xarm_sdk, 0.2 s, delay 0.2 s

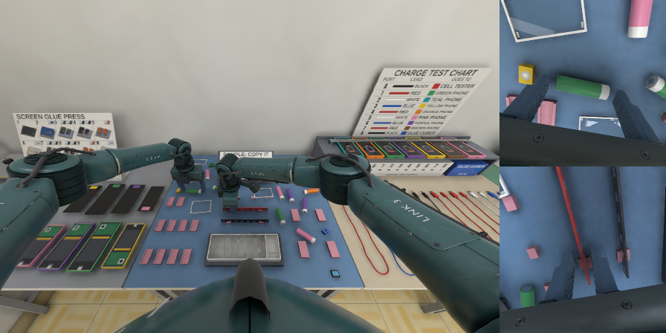R 489 62 25, 0 0 -100, -100 0 0, 22. L 581 239 25, 1 0 -100, -7 -100 0, 80. Base. Head 0 41. Camera 113 0 562, 75 0 -66, 0 -100 0
right.set_servo_cartesian([489.4, 62.5, 24.9, -179.7, -0.2, -90.0])
right.set_gripper_position(168)
left.set_servo_cartesian([580.5, 238.6, 25.4, 180.0, -0.6, -3.8])
left.set_gripper_position(618)
base.move(0.0, 0.0, 0.0)
head.move(0.0, 41.3)

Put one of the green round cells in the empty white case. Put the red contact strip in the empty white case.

right.set_servo_cartesian([489.4, 62.4, 25.0, -179.7, -0.2, -90.1])
right.set_gripper_position(0)
left.set_servo_cartesian([580.7, 239.0, 25.3, 180.0, -0.6, -3.8])
left.set_gripper_position(466)
base.move(-0.2, -0.1, 0.0)
head.move(-0.1, 41.2)
